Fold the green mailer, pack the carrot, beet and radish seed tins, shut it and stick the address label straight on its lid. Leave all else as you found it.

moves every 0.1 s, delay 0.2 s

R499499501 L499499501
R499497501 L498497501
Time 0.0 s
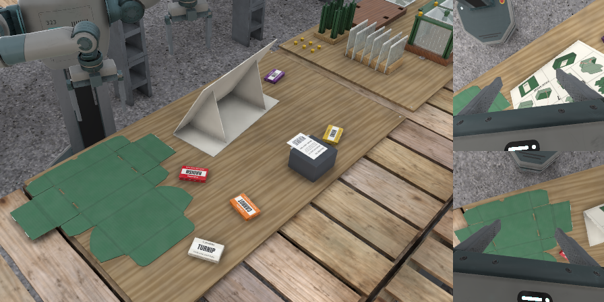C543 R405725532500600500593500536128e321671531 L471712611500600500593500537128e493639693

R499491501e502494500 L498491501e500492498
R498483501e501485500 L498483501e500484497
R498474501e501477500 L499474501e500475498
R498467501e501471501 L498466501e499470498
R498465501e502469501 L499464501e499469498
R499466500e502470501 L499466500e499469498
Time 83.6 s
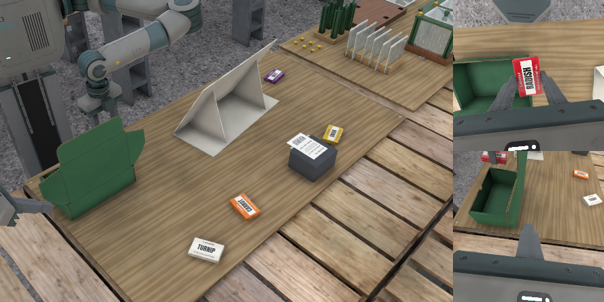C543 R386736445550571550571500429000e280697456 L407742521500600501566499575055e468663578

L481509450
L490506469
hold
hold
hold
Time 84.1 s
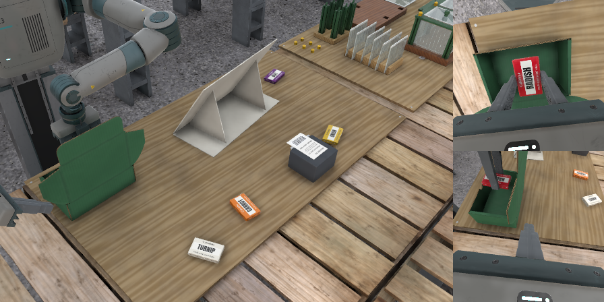C543 R386736445550571550571500429000e280698456 L396746498500600501571499571055e454666559

hold
hold
L502512499
L504526497
L506538496
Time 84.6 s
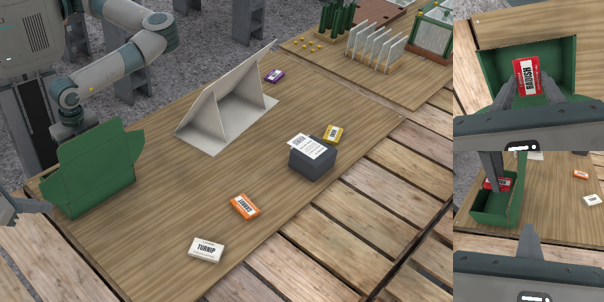C543 R386736445550571550571500429000e280698456 L396747496500600500571500571055e453666558

L507542495
L506541496
L504539497e495524497
L503533499
L502525500
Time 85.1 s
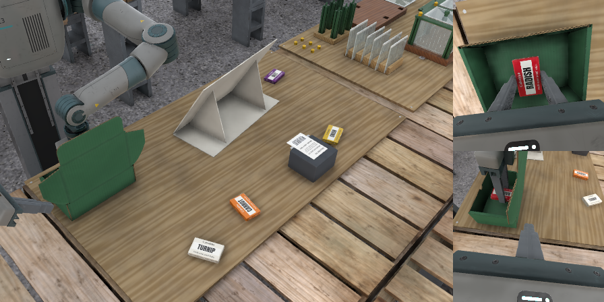C543 R386736445550571550571500429000e280698456 L398761494500600500571500571055e452674557

L501517501
L501511502
hold
L500502502500500500523
hold
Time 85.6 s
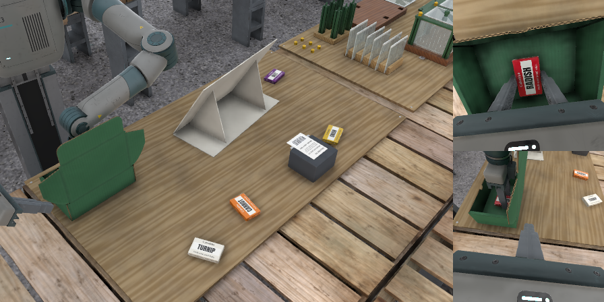C543 R386736445550571550571500429000e280698456 L398770494500600500571500571055e451680557

hold
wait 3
L500496501
L500480501
L500462501
L500446501e504468501
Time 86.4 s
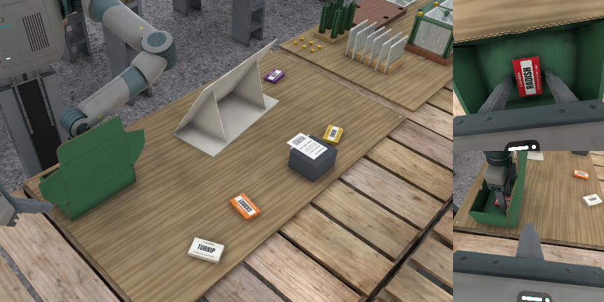C543 R386736445550571550571500429000e280698456 L398770494500600500571500571078e451680557

L501439503e505463502
Re504499500 L504438511e510462509
L509439521e516462518
L516439534
L523439545499501500500
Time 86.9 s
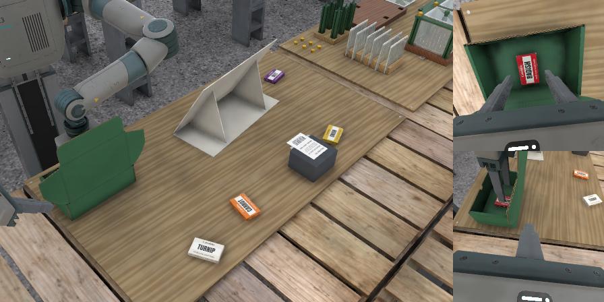C543 R386736445550571550571500429000e280698456 L399752494500600500571500571078e453669558

L529441552498501499500
L535443554497502497500
L545447548496502496500
L555451538495503495503
L567459521494503494500e525479558
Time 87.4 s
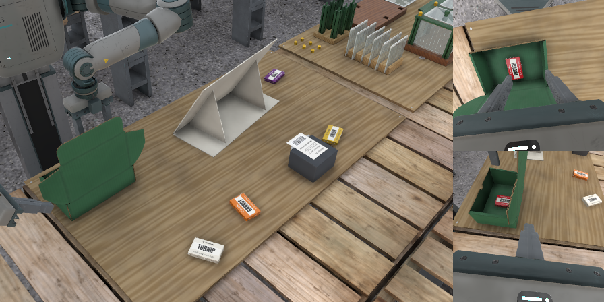C543 R386736445550571550571500429000e280697456 L407730510501600497571501570078e464655573

L575467506493504493500
L579476492492504493500
L580484481492504492500
L580491474491504492500
L580498470491504491500e507509516
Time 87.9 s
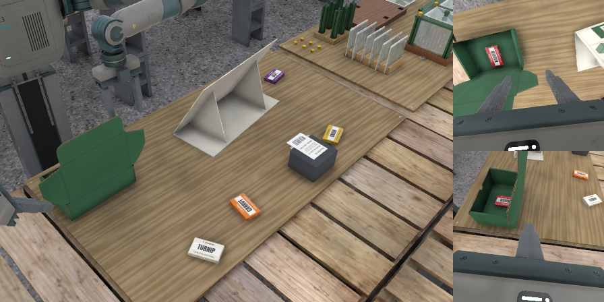C543 R386736445550571550571500429000e280697456 L432715517508599488575502567081e474647595

L579506468490504491500e506513511
L578513467490504491503e505517507
L576521466490504491500e504522502
L575526465491503492500e503526498
L572532465491503492500e501528491
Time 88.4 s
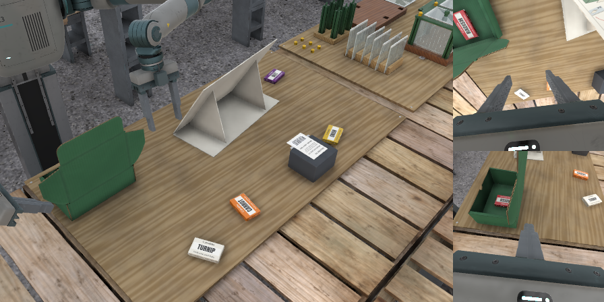C543 R386736445550571550571500429000e280697456 L462714506516596477578502562084e477651602

L570536465492503493500e499530486
L567541465492503493500e497532482
L566544465493502494500e494533476
L564546465495502495500
L562549466496501496500
